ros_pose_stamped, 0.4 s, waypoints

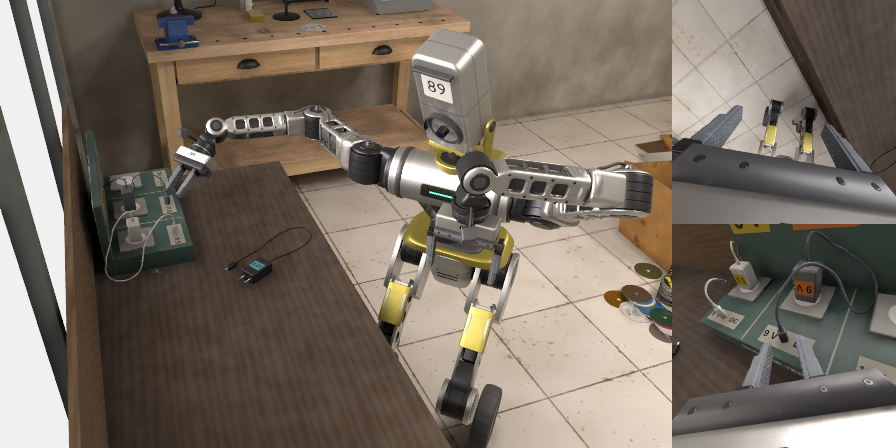R 201 -719 859, 83 -13 -54, -15 -99 0, 34. L 387 115 1011, 0 0 -100, 0 -100 0, 110. Base. Camera 1377 303 1760, -76 -35 -56, -43 90 2
right_pose: {position: {x: 0.2008, y: -0.7187, z: 0.8593}, orientation: {x: 0.874, y: -0.066, z: 0.479, w: 0.039}}
right_gripper: {position: 0.0335}
left_pose: {position: {x: 0.3866, y: 0.1150, z: 1.0106}, orientation: {x: 1.000, y: 0.001, z: 0.000, w: 0.000}}
left_gripper: {position: 0.1100}
base: {forward: 0.0000, left: 0.0000, turn_left: 0.000}

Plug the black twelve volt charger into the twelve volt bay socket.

right_pose: {position: {x: 0.1652, y: -0.7000, z: 0.8903}, orientation: {x: 0.889, y: -0.021, z: 0.458, w: 0.012}}
right_gripper: {position: 0.0455}
left_pose: {position: {x: 0.3865, y: 0.1151, z: 1.0105}, orientation: {x: 1.000, y: 0.001, z: 0.000, w: 0.000}}
